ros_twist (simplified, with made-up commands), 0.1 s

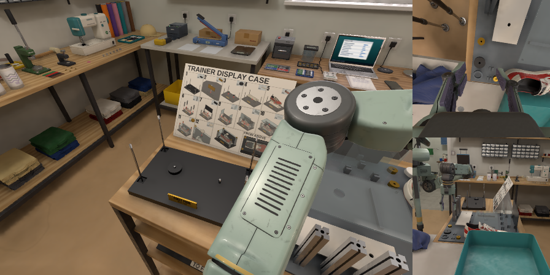R 272 -478 171, 0 1 -100, 94 -33 -1, 62. Base. Head -4 40. Camera 241 -5 538, 76 -5 -64, -6 -100 0

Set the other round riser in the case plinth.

twist: {linear: {x: -0.049, y: -0.058, z: -0.203}, angular: {x: 0.00, y: 0.00, z: 0.00}}
gripper: {position: 0.062}
cmd_vel: {linear: {x: 0.000, y: 0.000}, angular: {z: 0.00}}
head: {pan: 0.00, tilt: 0.00}
